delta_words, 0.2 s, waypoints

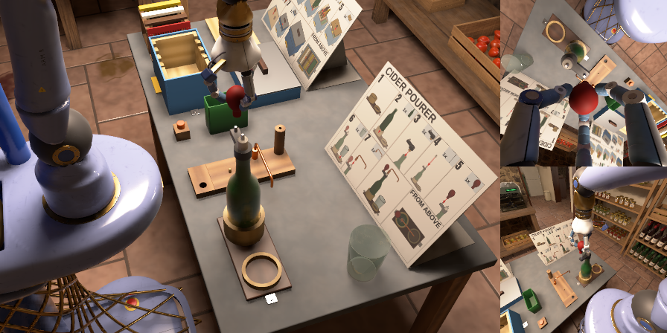R -24 709 821, 0 100 1, -48 -1 88, 37, tips 0 -27 146, 24 14 146, -22 13 146. Base. Camera 1107, 0 75 67, 100 0 0

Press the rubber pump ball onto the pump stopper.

R down 1 tipnear 1 cw 1 close 14t500527487i469480480m531481480 B500500500
